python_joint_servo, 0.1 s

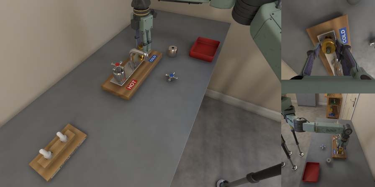R joints 52 107 -101 65 -70 88 112, 826 -216 843, 0 0 -100, -98 19 0, 46. Torso joints 572. Base. Camera 445 286 1243, 40 -50 -77, -80 -60 -3
arm.servo_j([0.908, 1.866, -1.756, 1.130, -1.224, 1.535, 1.951])
arm.gripper.move(0.046)
torso.move(0.572)
base.move(0.000, 0.000, 0.000)

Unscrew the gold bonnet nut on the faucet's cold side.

arm.servo_j([0.905, 1.892, -1.798, 1.134, -1.183, 1.510, 2.448])
